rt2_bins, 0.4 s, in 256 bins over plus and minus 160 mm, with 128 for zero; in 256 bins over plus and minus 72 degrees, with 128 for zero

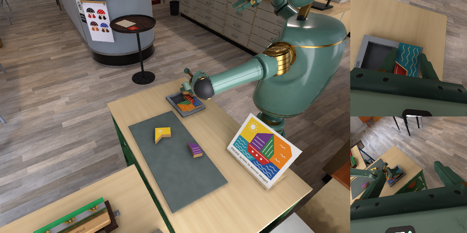R 417 -129 479, 65 57 -50, 61 -79 -12, 110. L 516 217 66, 63 -25 -74, -37 -93 0, 50. Base. Camera -84 1096 849, 44 -56 -70, -79 -61 -1

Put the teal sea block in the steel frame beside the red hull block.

0 128 128 128 128 128 128 0 128 127 124 127 129 128 152 128 128 128
